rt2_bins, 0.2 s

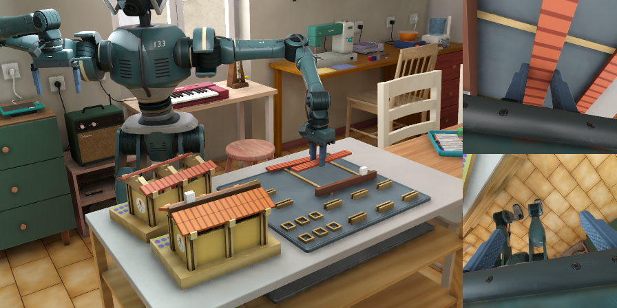R 350 -225 355, 0 0 -100, 0 -100 0, 110. L 308 588 72, 0 1 -100, -82 -57 -1, 32. Base. Camera 1804 352 718, -93 -3 -38, -2 100 -4

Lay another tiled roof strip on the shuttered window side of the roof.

0 128 128 128 128 128 128 0 137 108 157 131 123 130 255 128 128 128
